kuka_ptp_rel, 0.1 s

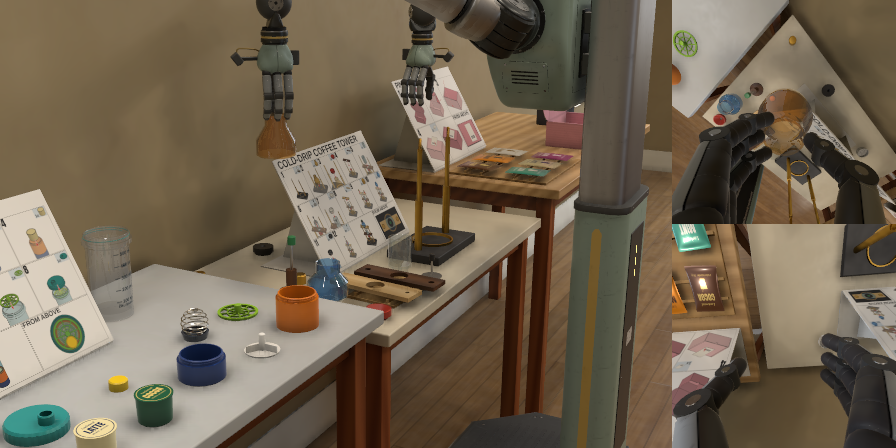R joints 128 53 -136 103 -72 19 44, 516 -374 331, 0 0 -100, 0 100 0, 86, tips 0 -53 145, 23 51 147, 0 51 147, -23 51 147. L joints 127 40 -127 95 -76 25 -88, 561 296 390, 0 2 -100, 67 -74 -1, 43, tips 0 31 145, 23 -20 146, 0 -30 147, -23 -20 146. Torso joints 794. Base. Camera -563 1979 732, 48 -83 -29, -87 -50 -1

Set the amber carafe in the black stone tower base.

R: PTP_REL {A1 -0.05, A2 0.01, A3 -0.01, A4 -0.01, A5 0.05, A6 -0.03, A7 -0.01}
R: GRIP(86.6)
L: PTP_REL {A1 1.30, A2 -1.04, A3 1.46, A4 3.69, A5 0.24, A6 0.62, A7 5.52}
L: GRIP(28.8)
